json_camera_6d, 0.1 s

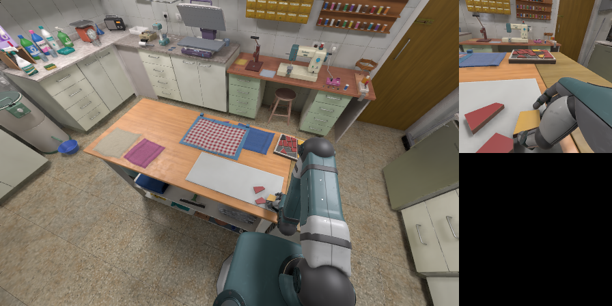R 246 255 920, -37 8 92, 77 -52 36, 32, tips 16 14 124, 15 79 126, 6 43 74. Base. Head 19 53. Camera 914, 0 -60 -80
{"arm": {"position": [0.246, 0.255, 0.920], "rotation": [-0.510, -0.851, -0.129, 0.775, -0.519, 0.362], "gripper": 0.032, "thumb": [0.016, 0.014, 0.124], "index": [0.015, 0.079, 0.126], "middle": [0.006, 0.043, 0.074]}, "base": [0.000, 0.000, 0.000], "head": [0.337, 0.926]}

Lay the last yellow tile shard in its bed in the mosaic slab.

{"arm": {"position": [0.246, 0.246, 0.908], "rotation": [-0.530, -0.841, -0.113, 0.764, -0.531, 0.368], "gripper": 0.032, "thumb": [0.015, 0.014, 0.124], "index": [0.015, 0.079, 0.126], "middle": [0.006, 0.043, 0.074]}, "base": [0.000, 0.000, 0.000], "head": [0.337, 0.926]}
